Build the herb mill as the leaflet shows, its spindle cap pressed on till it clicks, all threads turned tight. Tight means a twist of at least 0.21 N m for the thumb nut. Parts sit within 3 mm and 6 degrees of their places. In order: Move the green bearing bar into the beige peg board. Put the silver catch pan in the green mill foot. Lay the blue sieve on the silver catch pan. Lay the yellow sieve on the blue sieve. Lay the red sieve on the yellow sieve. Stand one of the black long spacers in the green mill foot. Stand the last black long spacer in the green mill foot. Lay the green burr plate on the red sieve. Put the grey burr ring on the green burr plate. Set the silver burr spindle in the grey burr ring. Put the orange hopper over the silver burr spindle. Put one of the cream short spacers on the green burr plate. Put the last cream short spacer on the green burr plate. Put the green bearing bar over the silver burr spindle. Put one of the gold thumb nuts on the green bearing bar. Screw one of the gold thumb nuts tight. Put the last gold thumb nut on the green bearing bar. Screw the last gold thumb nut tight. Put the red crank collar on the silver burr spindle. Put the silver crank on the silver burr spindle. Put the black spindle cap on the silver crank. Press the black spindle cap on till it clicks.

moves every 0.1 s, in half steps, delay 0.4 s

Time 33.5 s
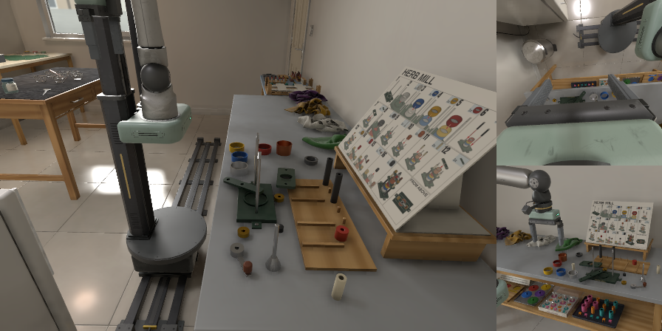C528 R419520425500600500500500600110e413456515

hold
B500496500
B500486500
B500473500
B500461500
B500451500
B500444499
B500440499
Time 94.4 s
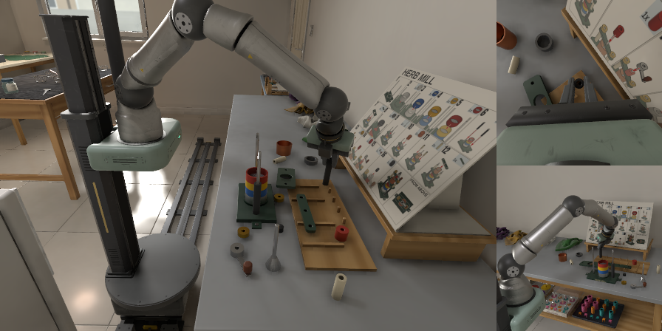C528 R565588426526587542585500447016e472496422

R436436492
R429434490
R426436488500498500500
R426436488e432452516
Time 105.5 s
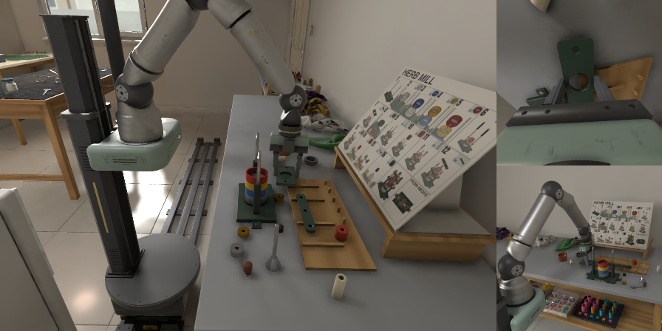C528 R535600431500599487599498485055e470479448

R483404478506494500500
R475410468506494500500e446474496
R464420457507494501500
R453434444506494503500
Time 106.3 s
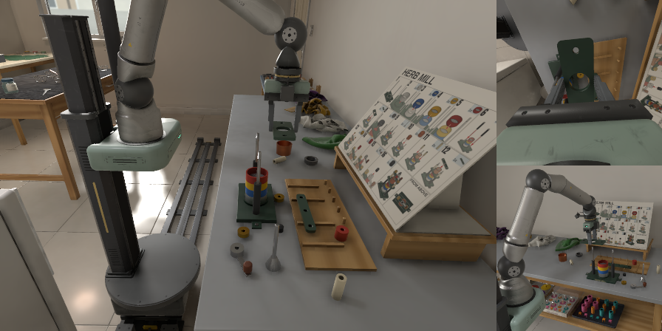C528 R525560420500600496600499494055e447465448

R465518458
R481530476501498501500
R494522492
hold
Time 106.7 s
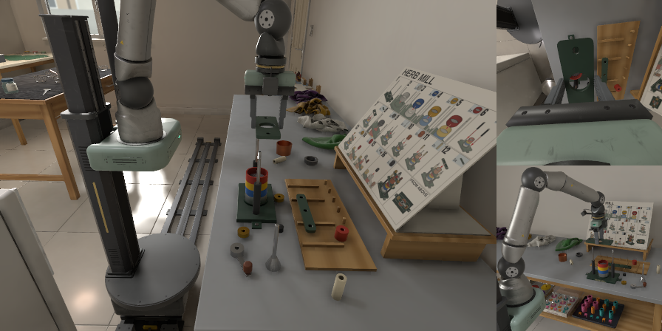C528 R513557405501600500600499499055e440463446

hold
hold
hold
hold
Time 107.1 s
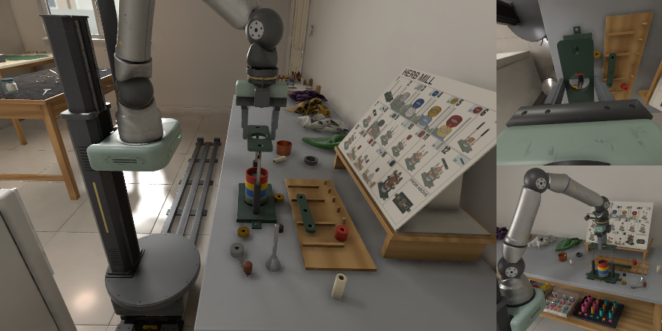C528 R510561402500600500600500500055e440464444

hold
R500504500
R500510500
R500514500
R500514500
R500516500
R500516500
R500516500500502500500
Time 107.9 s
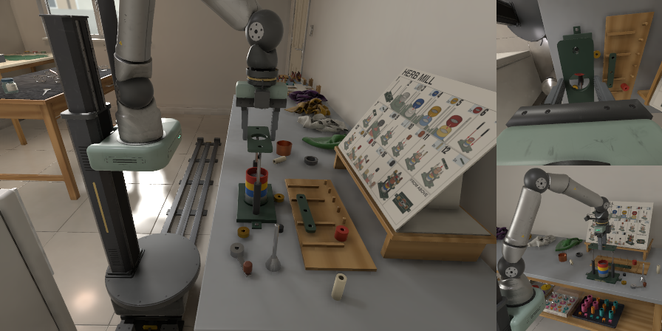C528 R510562402500600500600500500055e441464443

R500514500
R500512500
R500508500
hold
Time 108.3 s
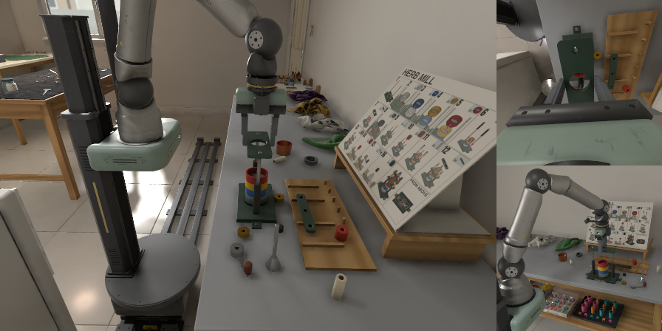C528 R510566402500600500600500500055e442465442

hold
R499500501
hold
R500502500
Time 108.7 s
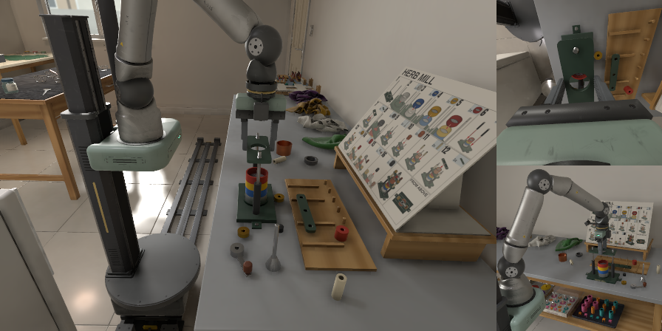C528 R510569402500600500600500499055e443466442

R500522500
R500546500
R500558500e516516474
R500556500
R500542500
R500524500
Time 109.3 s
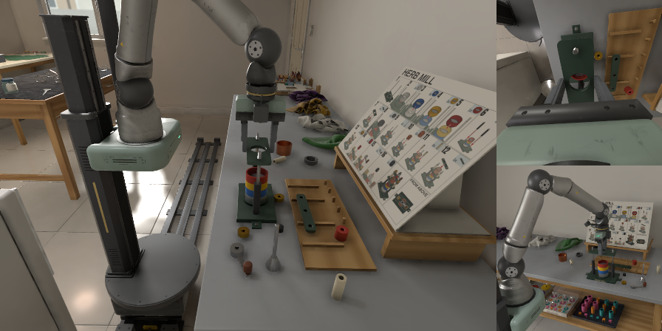C528 R510572402500600500600500499055e444467440

R500510500
R500502500
hold
hold
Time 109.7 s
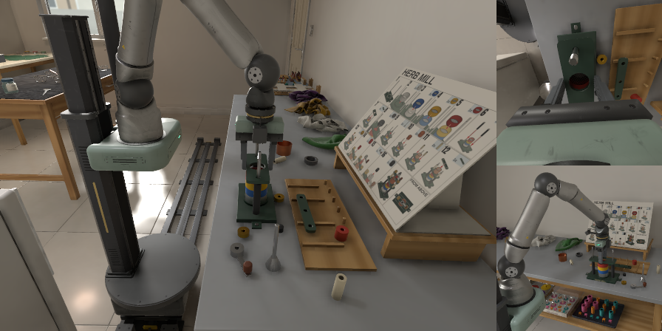C528 R511583402500600500600500499055e447470436

R500502500500500500513
hold
hold
hold
R499486501
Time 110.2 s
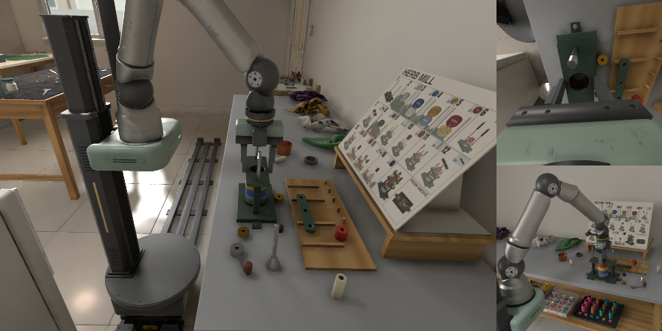C528 R510584402500600500600500499068e448470436

R500460503
R502446513
R501450528
R503466552
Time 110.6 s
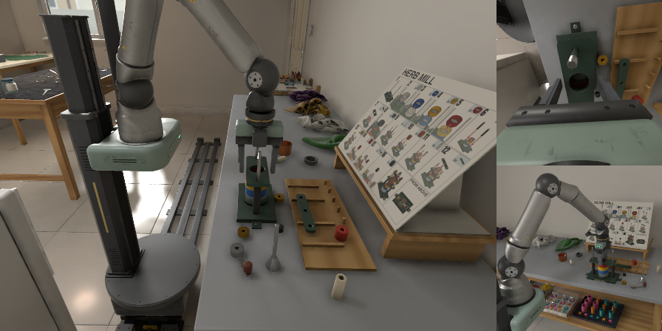C528 R510583402500600500600500499068e447469436

R509486575
R520504586
R536514587500502500500
R550520581
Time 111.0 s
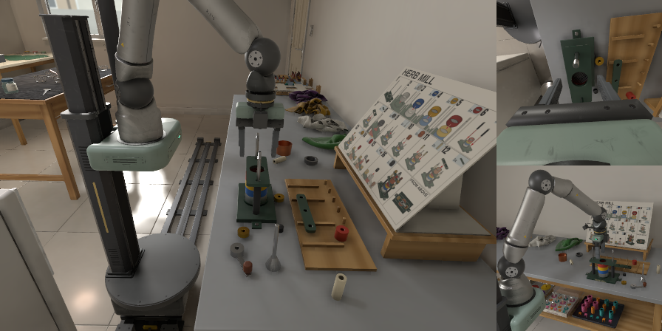C528 R511573408500600500600500499068e443465443

R560526576500502500500e542518502
R567528569
R571528562500502500500
R575530560
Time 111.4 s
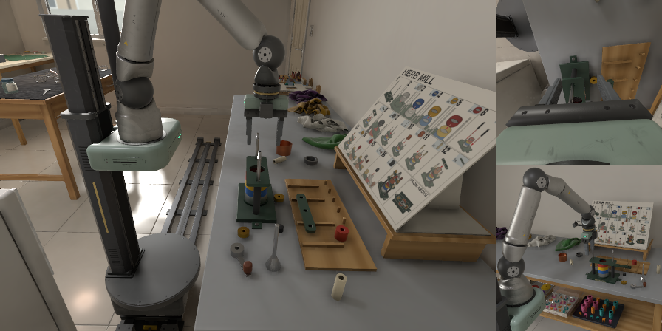C528 R518575427500600500600500498068e447465449

R576532559501502499500
R575532558501504499500
R575532558
R575532558
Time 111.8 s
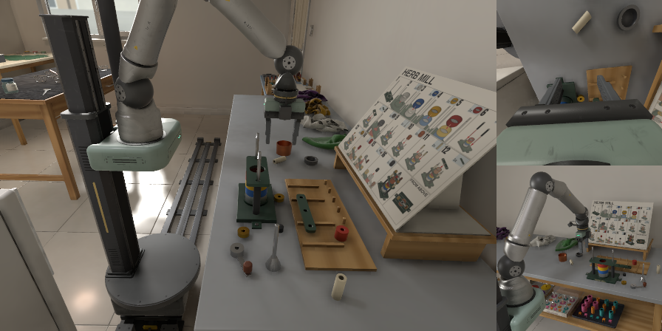C528 R534581442500600500600500497068e460471449

R573534556499502499500
R562536548e554550516
R548534537e541542509
R529524519
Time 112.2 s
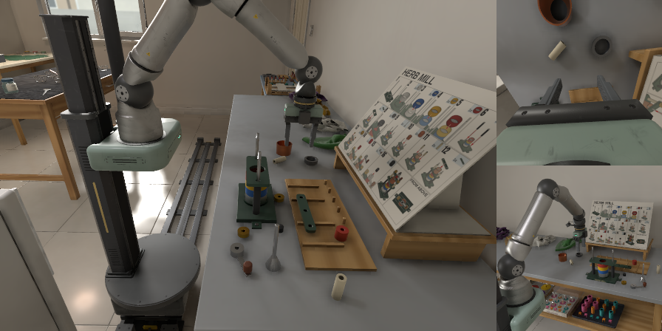C528 R551589455500600500600500495068e475481453

R510510510
hold
hold
hold
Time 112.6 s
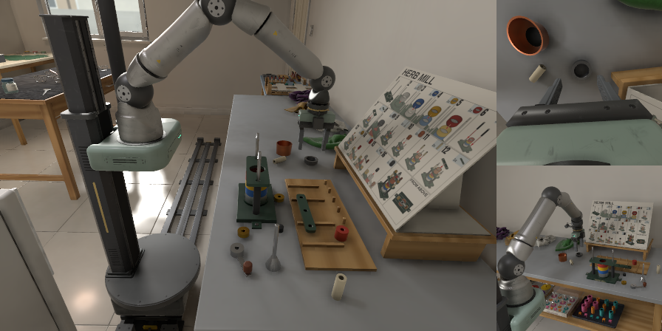C528 R561596463500600500600500494068e484490456

hold
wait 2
R501520499
R503540500
R503544500
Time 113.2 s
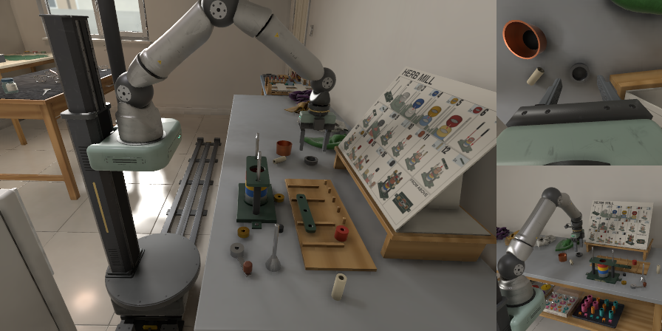C528 R561596463500600500600500494068e484490456

R500534500
R500524500
R500516500
R500510500
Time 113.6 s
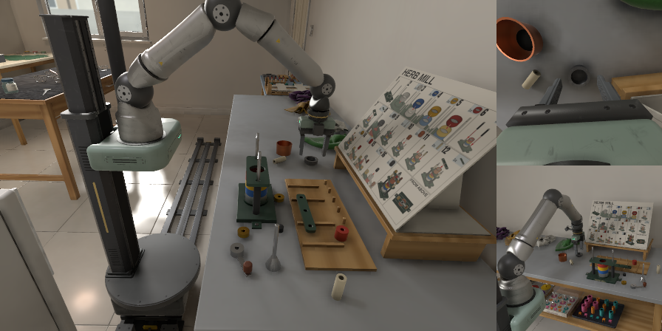C528 R562602463500600500600500494068e487493456

hold
R500502500
R500500500500502500472
hold
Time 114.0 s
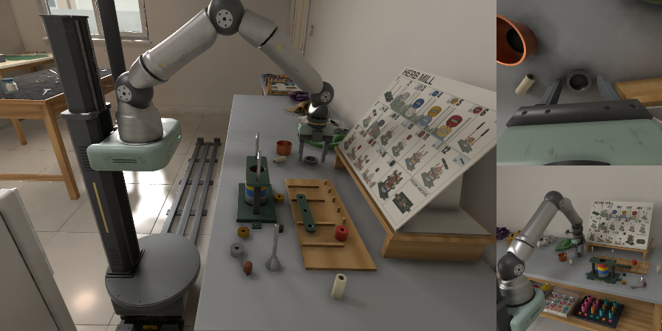C528 R562606463500600500600500494068e488495456

hold
hold
R499498499
R497486492
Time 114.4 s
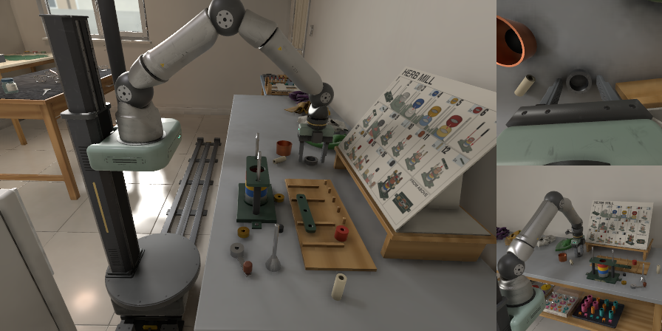C528 R562607463500600500600500493047e488496456

R495470482500498500490
R488460458
R480458434
R475458419501498501500
R475460413
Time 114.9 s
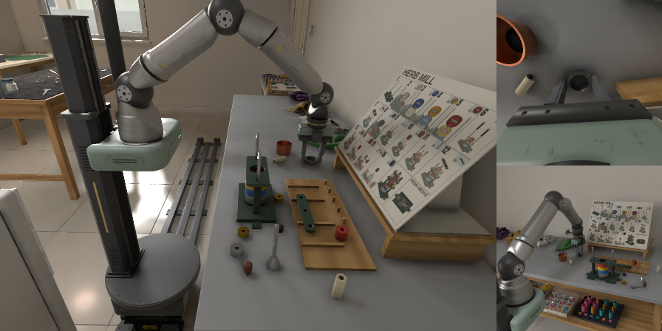C528 R561605462500600500600500493047e487494455

R472462410500498500500e465480456
R467462413e461480457
R461460416500498500500e458476466
R453460422e455472471
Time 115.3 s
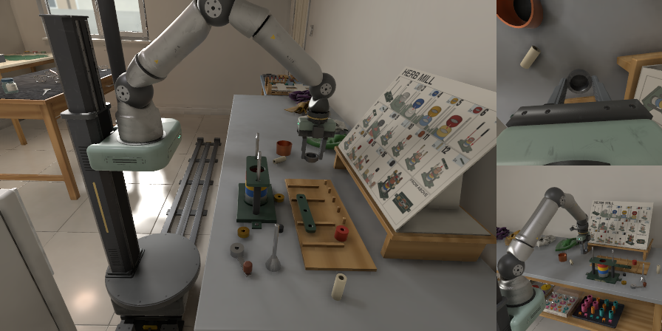C528 R557596447500600500600500495047e480488448

R443460426500498500500
R435462435
R429462444
R424462449499498501500
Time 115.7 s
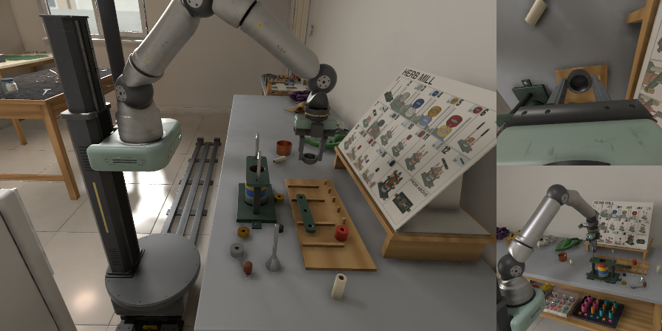C528 R549587428500600500600500497047e470482439

R417464454
R414470457500498500500
R417482459
R427494464501498501500
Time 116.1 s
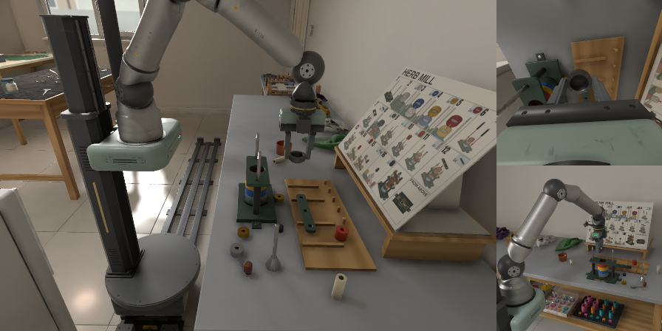C528 R534579414501600500600499498047e457474437

R451512476
R474524486
R489520495
hold
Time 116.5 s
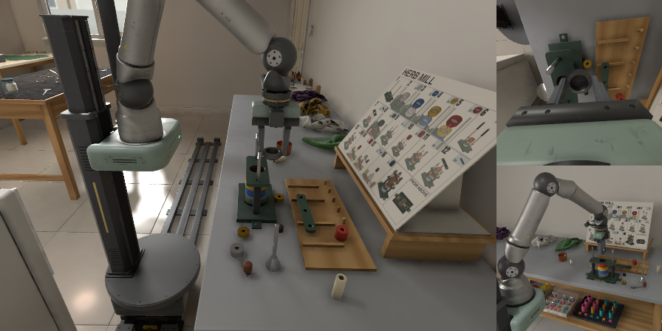C528 R516573404501600500600499499047e445468439

hold
hold
hold
hold
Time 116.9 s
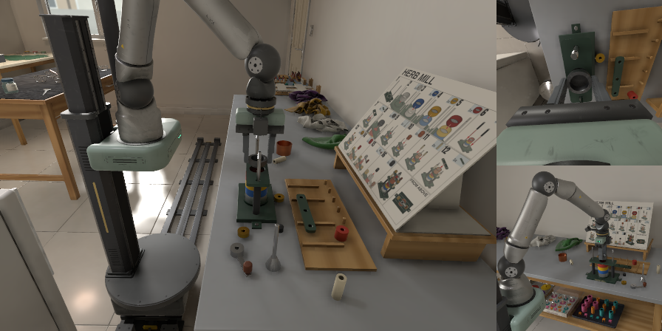C528 R510577401500600500600500500047e445468438

hold
R501504501e498502493
R501508501
R500510500
R500510500
R501510499
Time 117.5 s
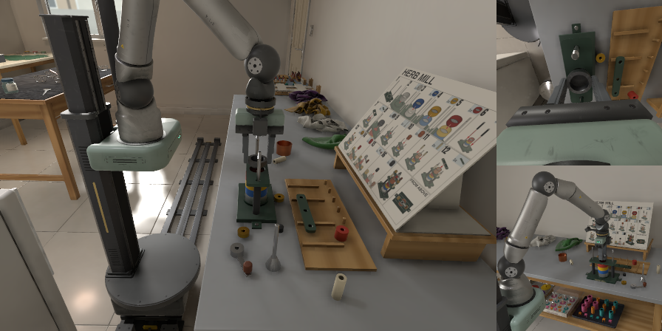C528 R510577402500600500600500500047e444468437

R501510499
R500510500
R499508501
R500504500
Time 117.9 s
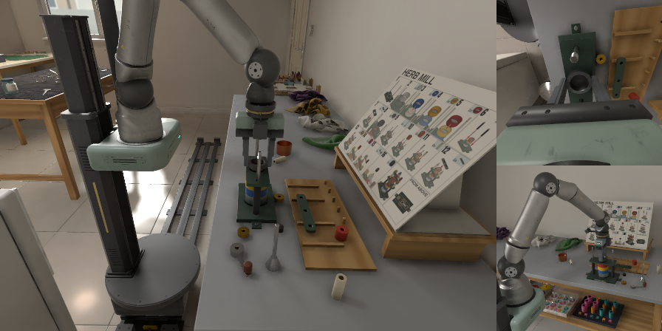C528 R511580402500600500600500500047e445469436

hold
hold
hold
R500502500500500500513
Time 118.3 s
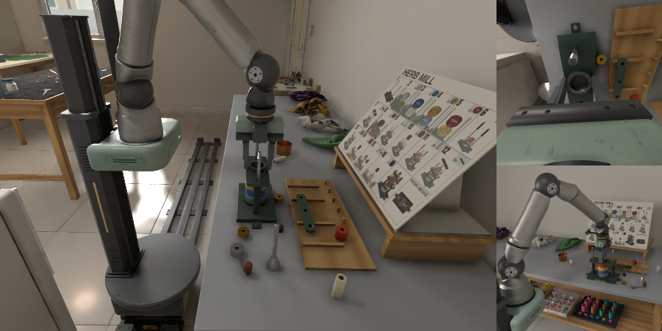C528 R511581402500600500600500500047e446469435

hold
hold
hold
R500490500
R500474500
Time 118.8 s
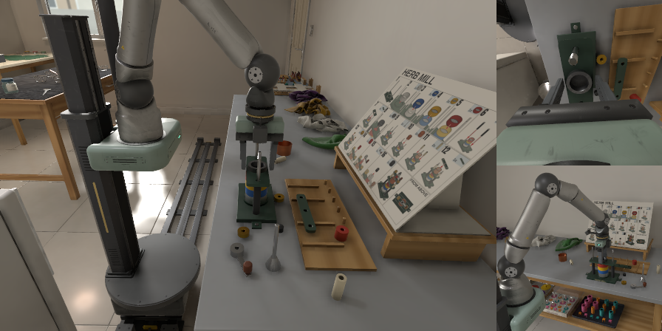C528 R511582402500600500600500500060e446469435

R501468487
R505474463500502500500
R507484438
R511488416500504500500
R512492406
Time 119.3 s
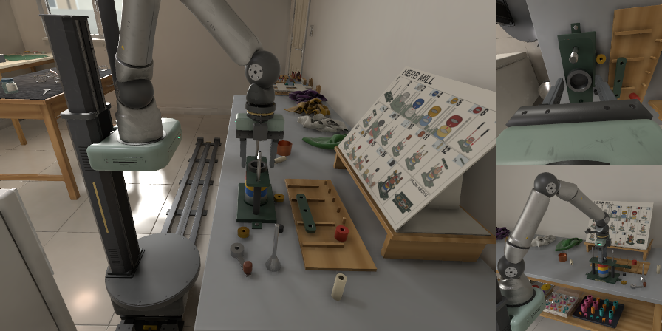C528 R511578401500600500600500500060e445468437

R513496402500504500500e514538447
R513498402500504500470e514542444
R513498402500504500500e517546447
R513500405497504500500e520550450
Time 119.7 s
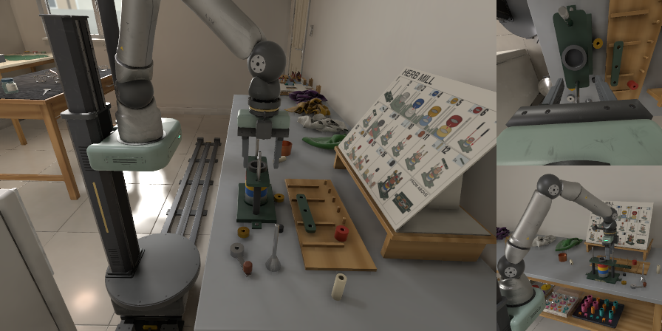C528 R513574386500600500600500497060e447473429

R513502405497504500500
R509506418500504500500
R507514440
R506512464
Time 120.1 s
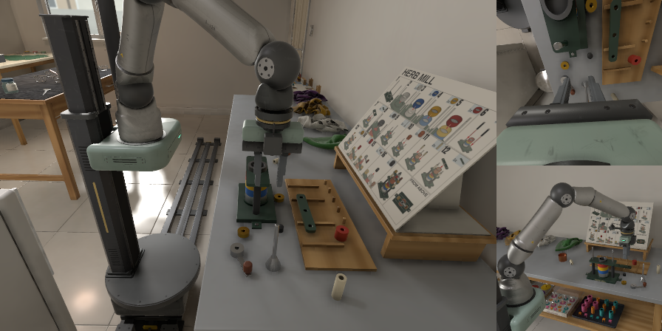C528 R516574364500600501600500494030e451484417

R502506486
hold
hold
hold
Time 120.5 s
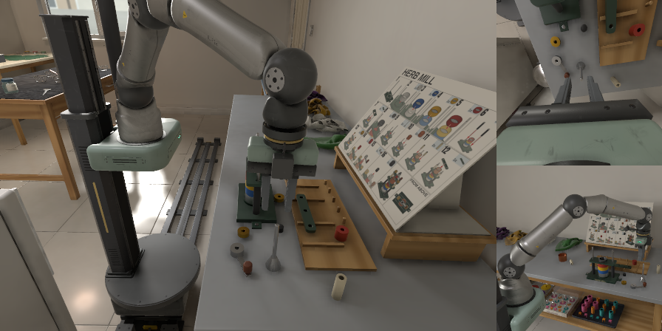C528 R517576349500600501600500492030e455494409

hold
hold
hold
hold
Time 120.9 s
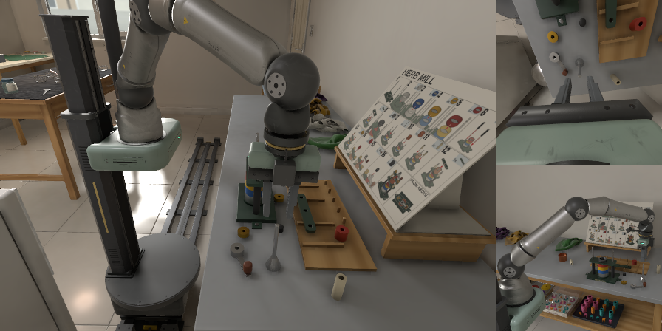C528 R518576348500600500600500492030e455494409

R503520500
R503540500
R501542499
R500534500
R500526500
R500518500
R500510500
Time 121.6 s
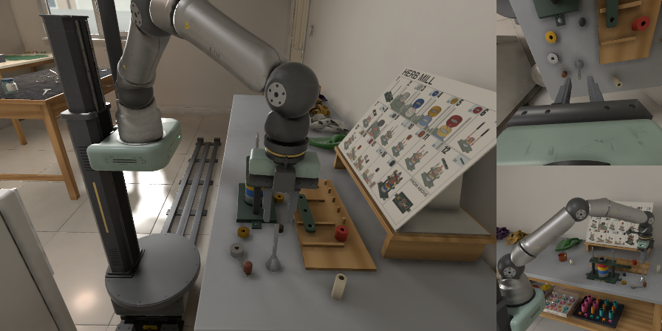C528 R518581348500600500600500492030e456496408

hold
hold
R499500499499502499470
hold
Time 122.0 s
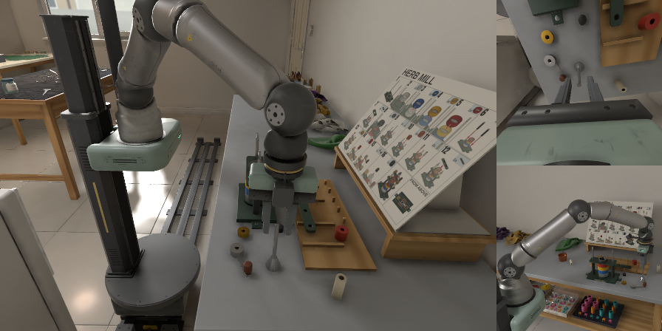C528 R518586348500600500600500492030e457498407

R500500500500500500500
hold
R501496501
R503474506
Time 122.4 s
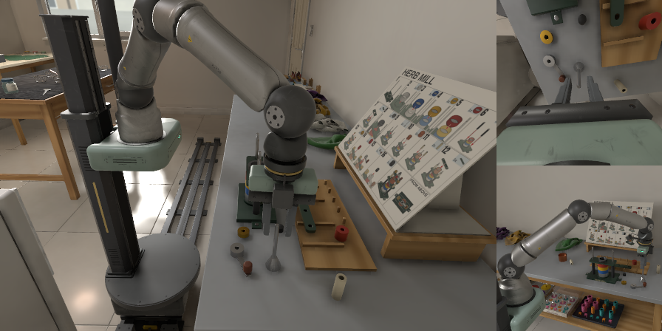C528 R518587348500600500600500491007e457497407

R506448514500498500500
R515432536
R527432559500498500500
R536440576500496500500
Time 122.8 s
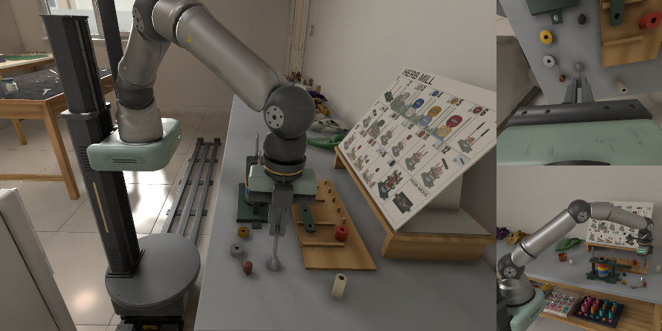C528 R518586348500600500600500492007e457497408

R536448581e500462541
R526450586501496501500e493460543
R513450587e487454548
R495450589500496500500e473448554
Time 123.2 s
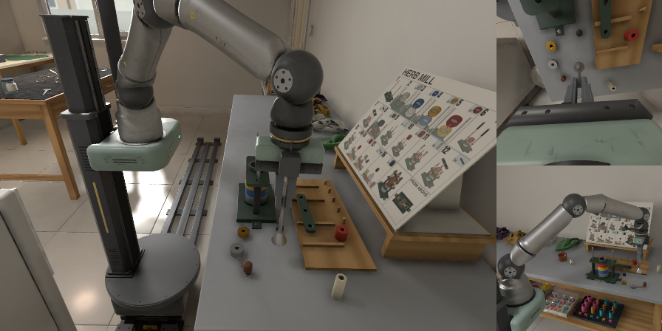C528 R523572358500600500600500493007e457488416

R475450584500496500500
R457452577
R447458573500498500500
R444472568501496501500
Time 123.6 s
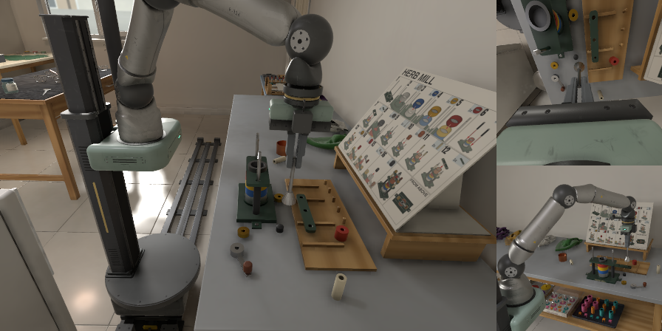C528 R527561377500600500600500496007e453477427

R449490559
R466512539
R481524520
R493520507500498500500
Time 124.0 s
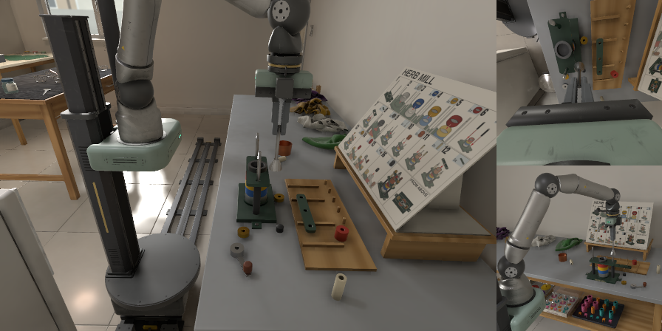C528 R517551394500600499600500499007e442466441

hold
hold
hold
hold
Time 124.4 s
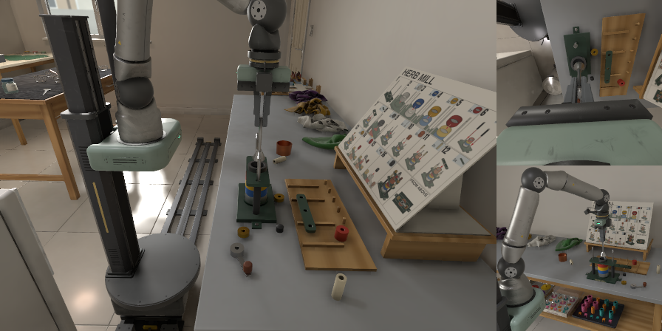C528 R511554402500600500600500499007e438463445

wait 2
R500504500
R499510501
R499514501
R500516500
R500518500
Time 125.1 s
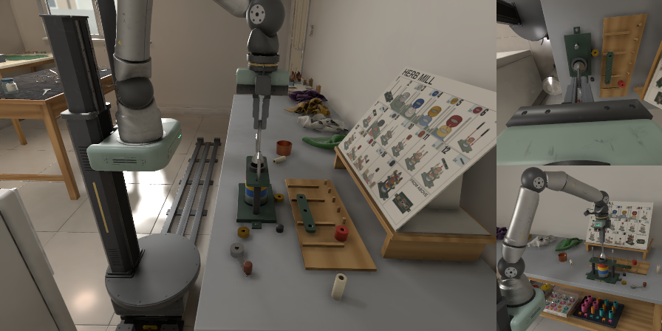C528 R511555402500600500600500500007e438463445

R500518500
R500514500
R500508500
R500504500
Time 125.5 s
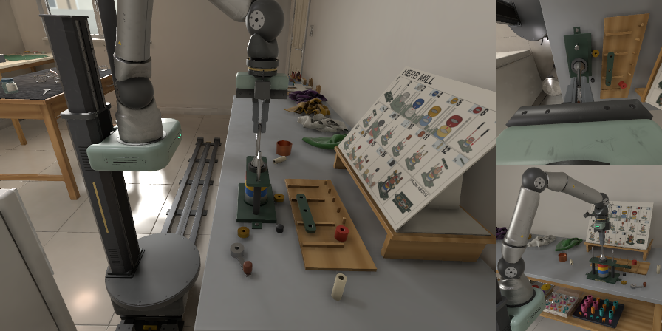C528 R511558402500600500600500500007e439464444

hold
hold
R500502500500500500517
hold
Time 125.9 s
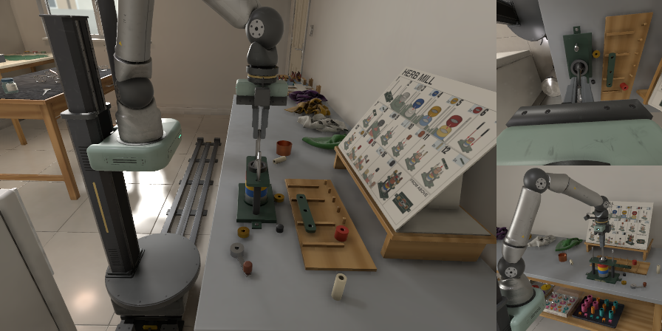C528 R511560402500600500600500500007e439464443

hold
hold
R500486500
R500462500
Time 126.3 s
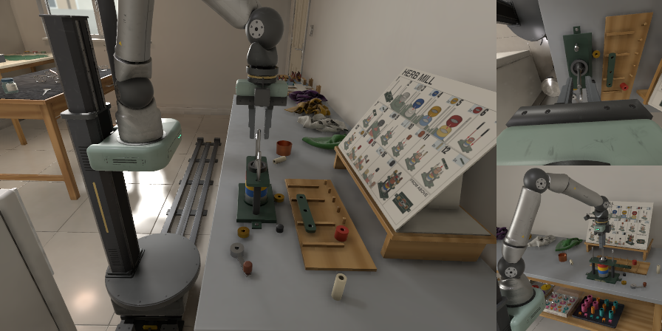C528 R511561402500600500600500500024e440464443

R502452507
R506460517500502500500
R515476536
R523498560500504500500
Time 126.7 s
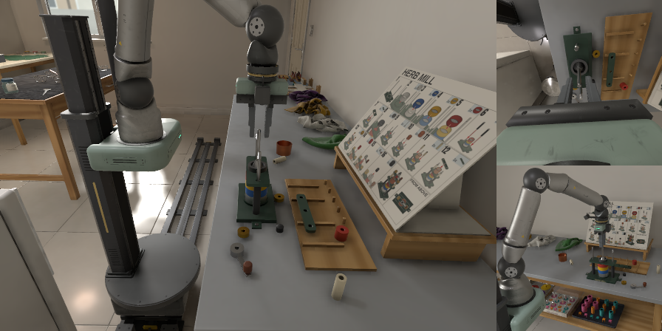C528 R511557402500600500600500500024e439463444

R527518579
R532532586500504500500e512500511
R530540587500506500500
R530544587500506500500
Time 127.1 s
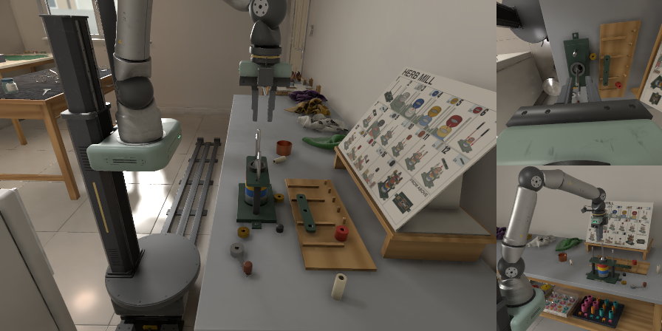C528 R514552410500600500600500498024e438462449

R532544586500506500500
R530546584
R530546584501504499540
R532544586501506499540
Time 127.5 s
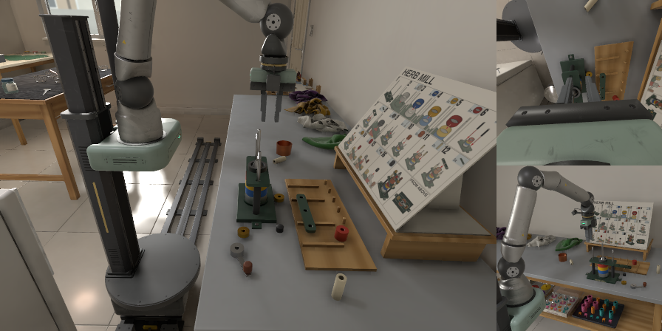C528 R520560429500600499600500494024e442462452

R530544584500506500540
R529546586500504500516
R530544584501504499500e547522512
R532544583501506499500e550524512
